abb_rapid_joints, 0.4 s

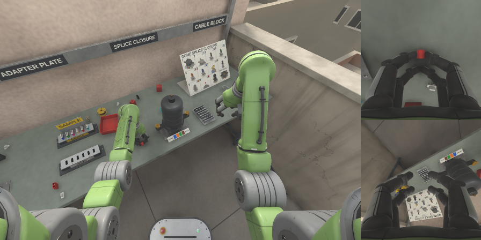R joints -1 -17 96 56 72 -162 -18, 520 -194 1137, 29 -1 -96, -1 100 -1, 30, tips 18 -23 146, 18 23 146, -18 23 146, -18 -23 146. L joints 5 11 39 40 37 -111 -29, 562 237 814, -3 -1 -100, -50 87 0, 11, tips 18 13 146, 18 -14 146, -18 -6 146, -18 5 146. Torso joints 764. Base. Head 0 52. Camera 109 0 1603, 61 0 -79, 0 -100 0
T_ROB_R: MoveAbsJ [-0.8,-17.4,95.5,56.4,71.7,-161.9,-17.7], vmax, fine, tool0;
T_ROB_R: g_MoveTo 30.0;
T_ROB_R: Set_thumb [18.2,-23.1,146.5];
T_ROB_R: Set_index [18.4,22.9,146.5];
T_ROB_R: Set_middle [-18.4,23.4,146.3];
T_ROB_R: Set_ring [-18.4,-22.7,146.2];
T_ROB_L: MoveAbsJ [5.0,10.9,39.0,40.0,36.8,-111.3,-28.8], vmax, fine, tool0;
T_ROB_L: g_MoveTo 10.6;
T_ROB_L: Set_thumb [18.5,12.7,146.4];
T_ROB_L: Set_index [18.4,-13.9,146.1];
T_ROB_L: Set_middle [-18.4,-6.1,145.5];
T_ROB_L: Set_ring [-18.4,5.4,145.6];
Set_torso [763.7];
Set_base [0.0,0.0,0.0];
Set_head [0.0,52.1];

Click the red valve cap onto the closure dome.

T_ROB_R: MoveAbsJ [-0.8,-17.2,95.4,56.2,71.6,-161.9,-17.7], vmax, fine, tool0;
T_ROB_R: g_MoveTo 30.3;
T_ROB_R: Set_thumb [18.2,-23.5,146.4];
T_ROB_R: Set_index [18.4,23.0,146.4];
T_ROB_R: Set_middle [-18.4,23.5,146.2];
T_ROB_R: Set_ring [-18.4,-22.8,146.2];
T_ROB_L: MoveAbsJ [5.1,12.2,37.9,39.2,36.3,-110.4,-29.4], vmax, fine, tool0;
T_ROB_L: g_MoveTo 0.0;
T_ROB_L: Set_thumb [18.5,7.7,144.4];
T_ROB_L: Set_index [18.4,-8.1,144.2];
T_ROB_L: Set_middle [-18.4,-2.3,143.5];
T_ROB_L: Set_ring [-18.4,1.5,143.6];
Set_base [0.1,0.0,0.0];
